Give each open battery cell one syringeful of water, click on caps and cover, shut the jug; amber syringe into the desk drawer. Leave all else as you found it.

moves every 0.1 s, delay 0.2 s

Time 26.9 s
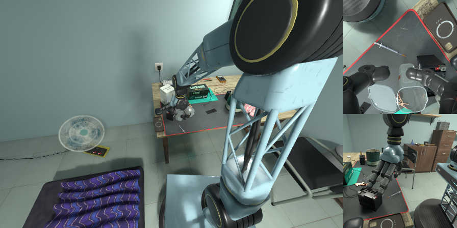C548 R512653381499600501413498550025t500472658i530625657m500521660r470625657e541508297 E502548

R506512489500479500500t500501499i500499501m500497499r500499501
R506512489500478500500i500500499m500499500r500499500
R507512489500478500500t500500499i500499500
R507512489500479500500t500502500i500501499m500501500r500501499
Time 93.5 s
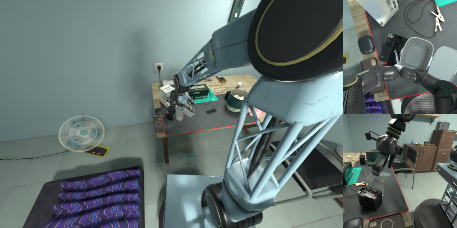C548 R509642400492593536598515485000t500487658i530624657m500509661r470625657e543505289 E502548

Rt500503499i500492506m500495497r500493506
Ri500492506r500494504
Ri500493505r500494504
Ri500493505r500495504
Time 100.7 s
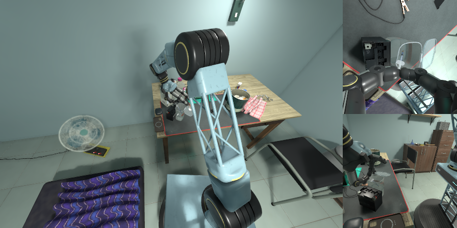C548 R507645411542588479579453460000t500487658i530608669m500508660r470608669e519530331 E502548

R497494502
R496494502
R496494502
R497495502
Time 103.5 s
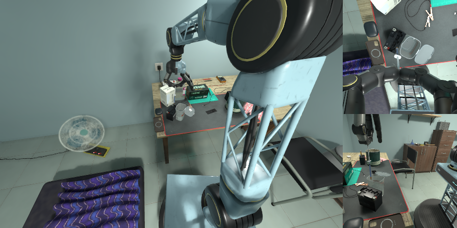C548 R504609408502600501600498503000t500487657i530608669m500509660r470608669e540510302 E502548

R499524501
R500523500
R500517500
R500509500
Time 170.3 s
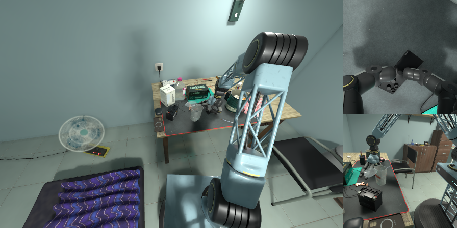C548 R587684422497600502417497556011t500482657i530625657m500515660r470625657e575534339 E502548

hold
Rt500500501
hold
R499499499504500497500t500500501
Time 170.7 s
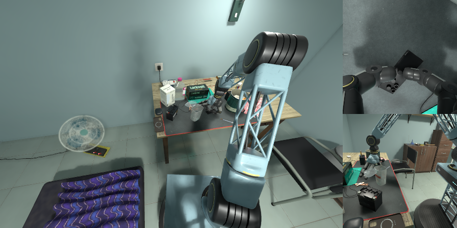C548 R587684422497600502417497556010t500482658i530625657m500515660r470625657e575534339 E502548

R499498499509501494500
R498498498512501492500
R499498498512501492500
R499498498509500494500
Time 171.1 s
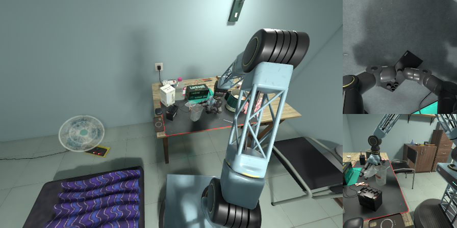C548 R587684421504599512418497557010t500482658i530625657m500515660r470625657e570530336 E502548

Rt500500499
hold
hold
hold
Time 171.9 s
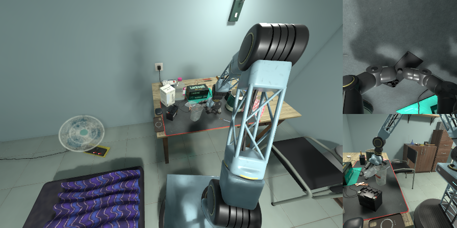C548 R587683421509598519418496557006t500484658i530625657m500514660r470625657e565528333 E502548

Rt500504500m500495500
Rt500499500m500499499
Rt500500498i500495504m500497497r500497502
Ri500493506r500494505
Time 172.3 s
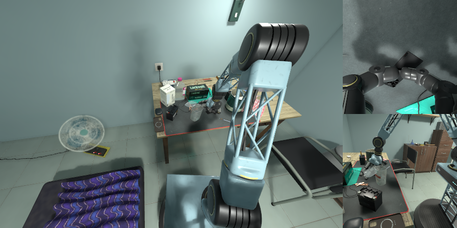C548 R587683421509598519418496557001t500486658i530625657m500511661r470625657e565528333 E502548

Rt500503499i500492506m500496499r500493506
R500498500i500492506r500492506
R500497500i500492506r500493505
R500496500m500496498r500495504
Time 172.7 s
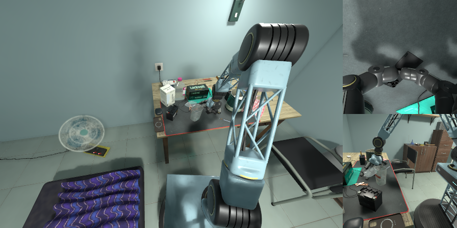C548 R587683421509598519418496557001t500486658i530616664m500510660r470617663e565528333 E502548

R500496501i500495504r500494504
hold
R500499500r500498501
Ri500499500r500499500
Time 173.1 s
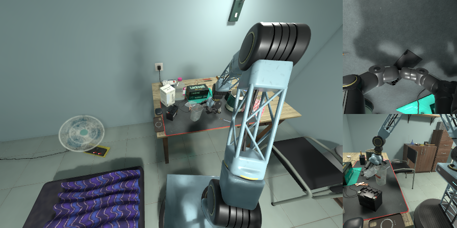C548 R587682421509598519418496557001t500486658i530610669m500511661r470609669e565527333 E502548

hold
R500499500
R499490500
R499478500
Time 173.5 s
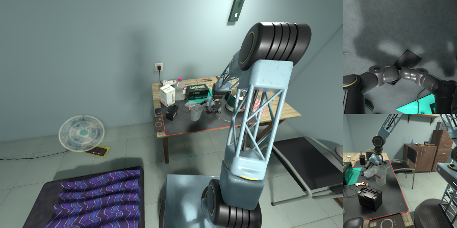C548 R587682421509598519418496557001t500486658i530608669m500511661r470608669e565527333 E502548

R497463500
R496453500
R493444500
R489438499
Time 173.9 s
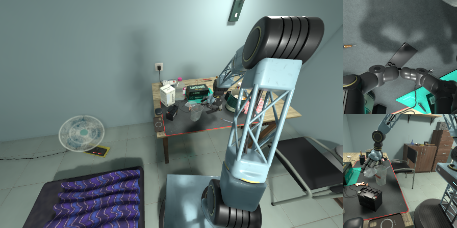C548 R586669421509598520418496556001t500486658i530608669m500511661r470608669e564521325 E502548

R482438500499497500500
R474440500498494500500
R464448500496486501500
R455456500494478501500
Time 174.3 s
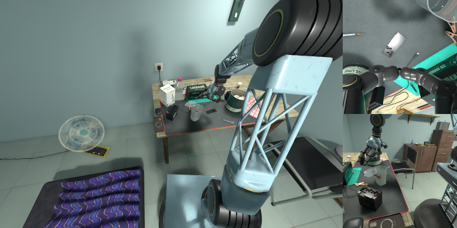C548 R579644421509598520415497553001t500486658i530609669m500511661r470608669e560513311 E502548

R449471500492470501500
R445485500492466500500
R445499501492465499500
R445507500492465498500
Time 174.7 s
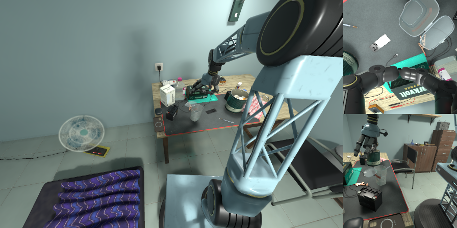C548 R560630421502599513402500518001t500486658i530609669m500511661r470608669e558512307 E502548

R447514501492465498500
R448519500493465497500
R449524500493465496500
R449527499494466495500
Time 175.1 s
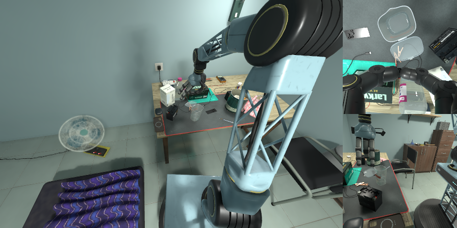C548 R538635421502600503405503469001t500486658i530609669m500511661r470608669e556516316 E502548

R451530500495466494500
R454532499496467494500e479516525
R459531499497470495500
R466528499498475495500
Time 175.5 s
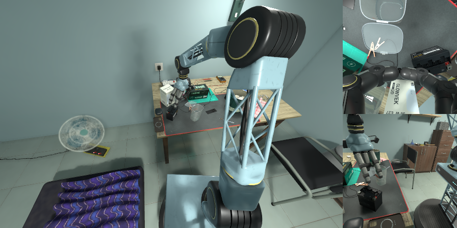C548 R518647420510599498431505428001t500486658i530609669m500511661r470608669e549522327 E502548

R475523499499482497500
R482519499500490498500
R491511499501496499500
hold
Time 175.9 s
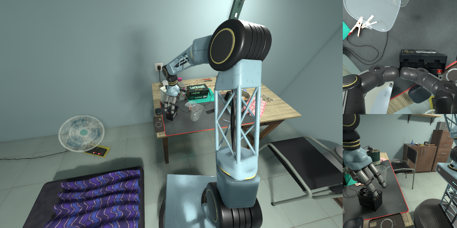C548 R507657420516599499454506412001t500486658i530609669m500511661r470608669e543527334 E502548

R500501500
R501500500500500501500
R500500500
hold
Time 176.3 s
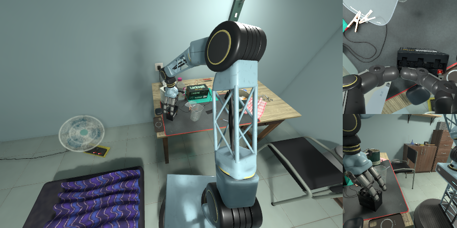C548 R506658420516599500455507411001t500486658i530609669m500511661r470608669e543528334 E502548

hold
R502504499
R503509498
R504511498
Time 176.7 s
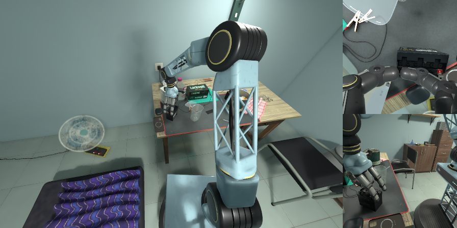C548 R507659420515599500455507411001t500486658i530609669m500511661r470608669e543528334 E502548

R503509498
R502505499
hold
R500500500
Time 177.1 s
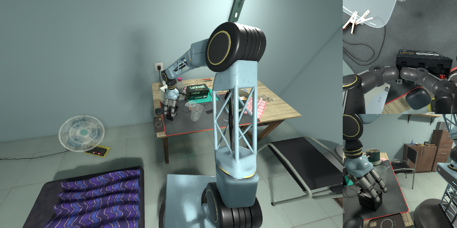C548 R508662419515599500455507411001t500486658i530609669m500511661r470608669e543529335 E502548

hold
hold
R500500500
R499501500
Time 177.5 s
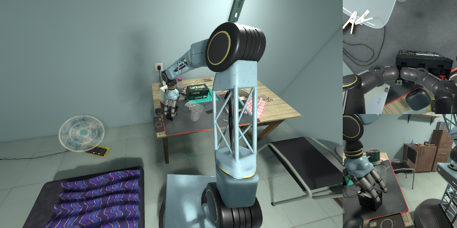C548 R508663419515599500455507411001t500486658i530609669m500511661r470608669e543529335 E502548

R499502501
R499503501
R499503501
R500499500
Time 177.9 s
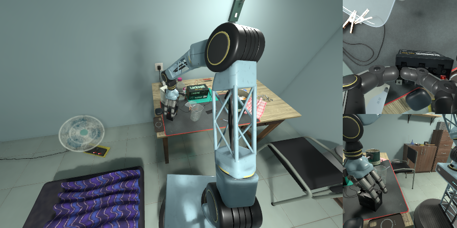C548 R507663419515599500455507411001t500486658i530609669m500511660r470608669e543529336 E502548

R501499499
hold
hold
hold
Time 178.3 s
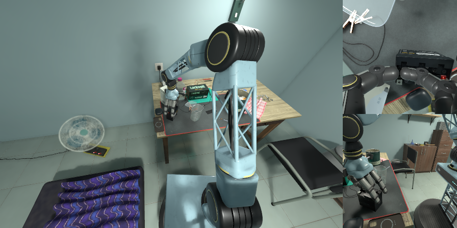C548 R507663419515599500455507411001t500486658i530609669m500510660r470608669e543529336 E502548

hold
hold
R501500500
R502500500
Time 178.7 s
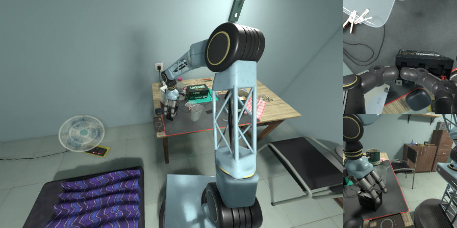C548 R507663419515599500455507411001t500486658i530609669m500510660r470608669e543529336 E502548

R502500499
R502500499501499502500
R501500499502499504500
R501500500503500505500
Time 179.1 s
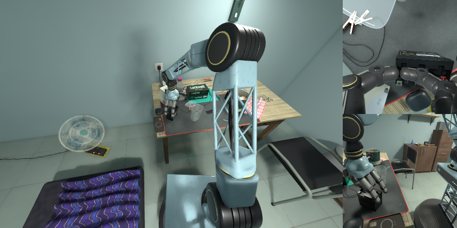C548 R508663419515599500455507411001t500486658i530609669m500510660r470608669e544529335 E502548

R501500500502500505500
R501501500502500505500
R501501500502499505500
R500500499502499503500
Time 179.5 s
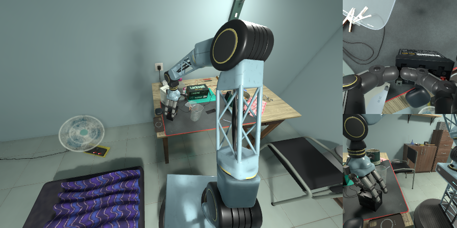C548 R508663419508600503455507411001t500486658i530609669m500511660r470608669e547527333 E502548

hold
R500500500
hold
hold
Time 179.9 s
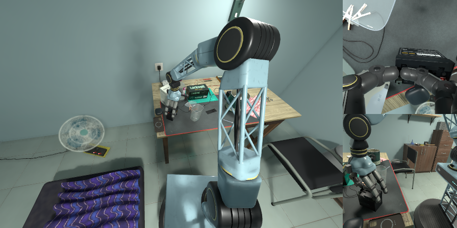C548 R508663419505600505455507411001t500486658i530609669m500511660r470608669e548526332 E502548

hold
Rt500502499i500499500m500497498
Rt500501500i500499500m500499500
Rt500499500i500501500m500501500
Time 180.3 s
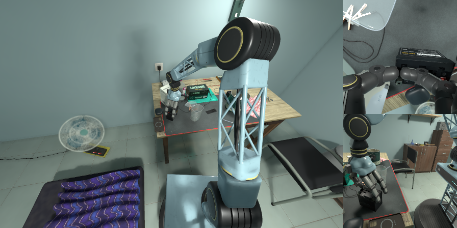C548 R508663419505600505455507411001t500486658i530608669m500511660r470608669e548526332 E502548

Ri500501500
Rt500498500m500502500
Rt500498500
Rt500496500m500504500
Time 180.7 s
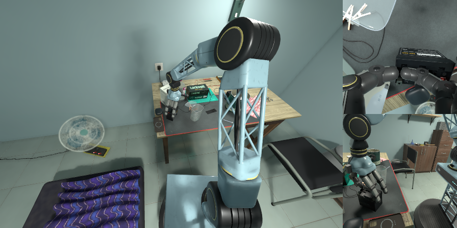C548 R508663419505600505455507411003t500485658i530609669m500512661r470608669e548526332 E502548

Rt500494500m500504500
Rt500494500
Rt500497500i500502499m500502500r500502499
Rt500501500i500509494r500509494
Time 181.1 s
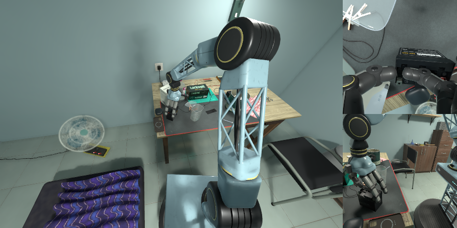C548 R508663419505600505455507411012t500480658i530609669m500516661r470608669e548526332 E502548

Ri500511492r500512492
Ri500511492r500511492
Ri500507494r500508494
Ri500505496r500505496
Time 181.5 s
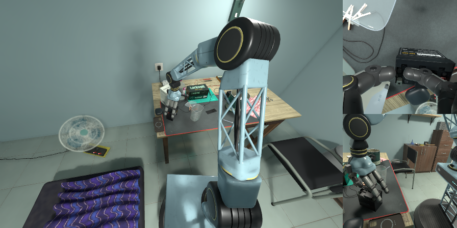C548 R508664419505600505455507411012t500481658i530619661m500516661r470619662e548526332 E502548

hold
R500498501r500501499
R501496504500500501500
R502495507500500502500
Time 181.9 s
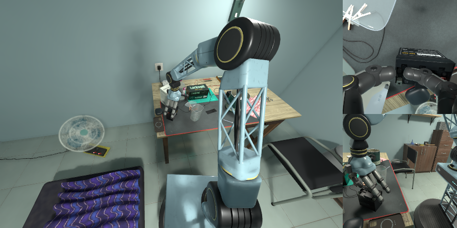C548 R508663419505600505455507411012t500481658i530625657m500517661r470624657e548526332 E502548

R504497509499500503500r500502498
R503500507
R502502504
R499503501
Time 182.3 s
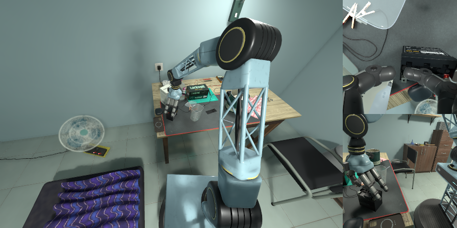C548 R509662422502600504455505411012t500481658i530624657m500517661r470623659e551527334 E502548

R500504500
R500505500
R500506499
R500507500
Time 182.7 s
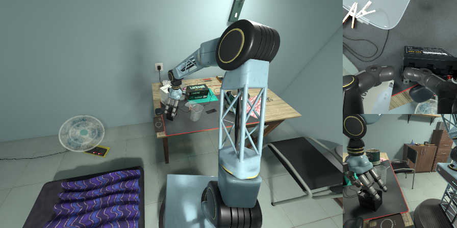C548 R509664422502600504455505411012t500481658i530624657m500516660r470623659e551528335 E502548

R501508500m500501501
R501508501
Rm500502503
hold
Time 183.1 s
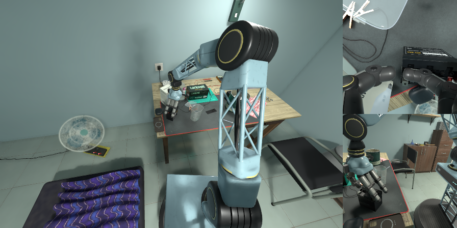C548 R509665422502600504455505411011t500481658i530624657m500515657r470623659e550528336 E502548

Rm500503505
Rm500503506
hold
R501504501m500503505r500502498
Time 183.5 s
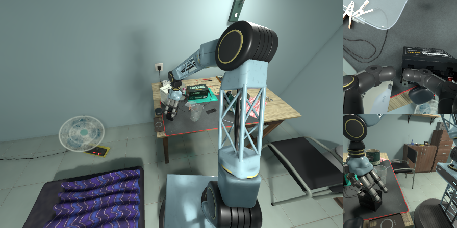C548 R509665422502600504455505411011t500481658i530624657m500515657r470623659e551528336 E502548

R501494502t500502499m500502503r500501499
R502481503t500503498i500497503m500500501r500499501
R504465507t500501500i500500499m500500501r500503497
R507453513i500501499r500503497
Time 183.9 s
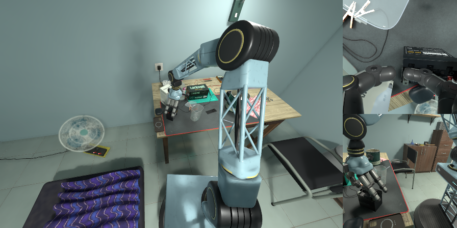C548 R509662423502600504455505411011t500482658i530624658m500516660r470622660e551527334 E502548

R513449523500501500500
R520449532500502500500t500499500r500504496
R526453538500504501500r500504496
R531458542500507502500
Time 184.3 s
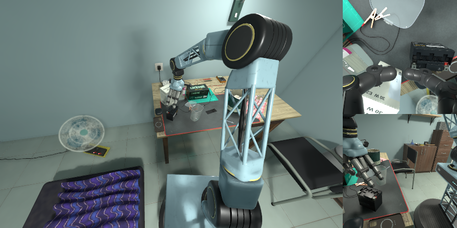C548 R514642431502600505454505411011t500482658i530625657m500516660r470622660e554525331 E502548

R536463542501511504500
R541466541502515505500
R548470538503519506500
R553475533504523506500
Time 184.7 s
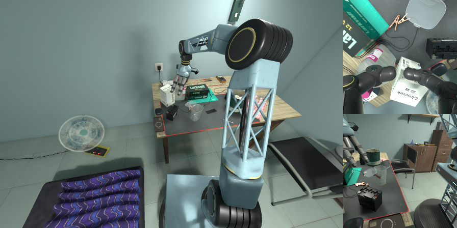C548 R528626447498600506442503419011t500482658i530625657m500516660r470622660e559528335 E502548

R559482523505526507500
R563488512507529507500
R564498497508530507500
R562506483508530506500
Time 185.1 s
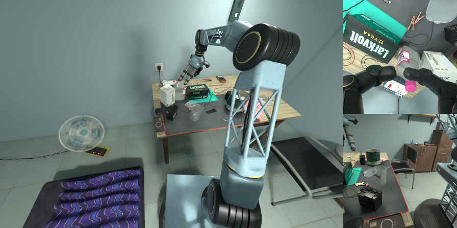C548 R551618458492599514417501444011t500482658i530625657m500516660r470622660e567529334 E502548

R557515471508528506500
R552522464508526504500
R544530459508523503500
R537535457507520502500
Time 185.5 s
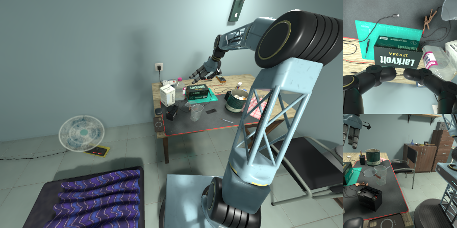C548 R574623448492596528402498481011t500482658i530625657m500516660r470622660e573520320 E502548

R531540457505517502500
R527545459504515501500
R522551463504512500500
R517555468503509500500
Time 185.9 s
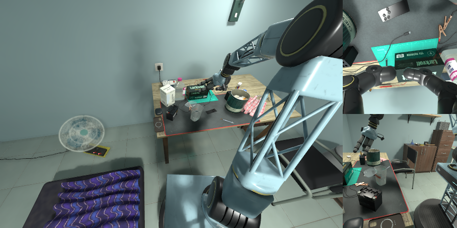C548 R588639432498593537400495507011t500482658i530625657m500516660r470622660e573514308 E502548

R512559476501506500500
R508560484
R503556491
R502547496
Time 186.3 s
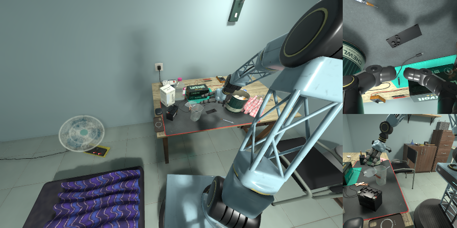C548 R593663421501592540401495516011t500482658i530625657m500516660r470622660e578517313 E502548

R500535499
R500525500
R500513500
hold
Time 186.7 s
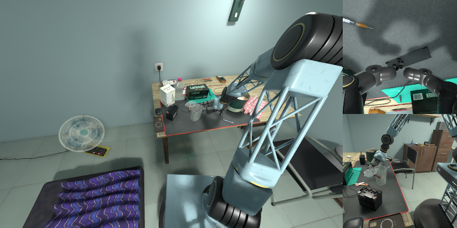C548 R593678420502592539401495516011t500482658i530625657m500516660r470622660e582523322 E502548

R500499500
hold
hold
R501506501
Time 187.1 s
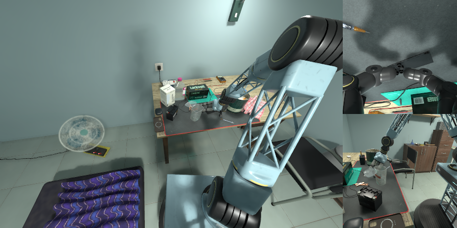C548 R593679420502592539401495516011t500482658i530625657m500516660r470622660e582524323 E502548

R501512502
R501511501
hold
hold
